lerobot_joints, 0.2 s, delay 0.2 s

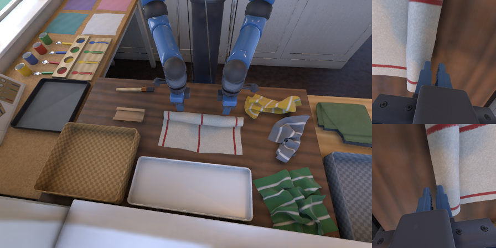R joints -23 0 93 0 -93 -67, 411 -75 875, 1 0 -100, 100 -1 1, 12. L joints -16 -2 96 0 -93 -75, 412 124 875, 1 0 -100, -100 1 -1, 13. Torso joints 816. Base. Camera 858 51 1540, -47 -12 -87, -13 99 -6
{"right_j1.pos": -23.1, "right_j2.pos": 0.3, "right_j3.pos": 92.9, "right_j4.pos": 0.0, "right_j5.pos": -92.9, "right_j6.pos": -66.5, "right_grip.pos": 13, "left_j1.pos": -15.5, "left_j2.pos": -2.1, "left_j3.pos": 95.6, "left_j4.pos": -0.2, "left_j5.pos": -93.1, "left_j6.pos": -74.8, "left_grip.pos": 14, "t1.pos": 815.9, "forward.pos": 0.0, "left.pos": 0.0, "turn_left.pos": 0.0}

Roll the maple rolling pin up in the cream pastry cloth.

{"right_j1.pos": -23.0, "right_j2.pos": 0.3, "right_j3.pos": 92.1, "right_j4.pos": 0.0, "right_j5.pos": -92.1, "right_j6.pos": -66.5, "right_grip.pos": 13, "left_j1.pos": -15.5, "left_j2.pos": -2.1, "left_j3.pos": 94.6, "left_j4.pos": -0.2, "left_j5.pos": -92.2, "left_j6.pos": -74.8, "left_grip.pos": 14, "t1.pos": 815.9, "forward.pos": 0.0, "left.pos": 0.0, "turn_left.pos": 0.0}
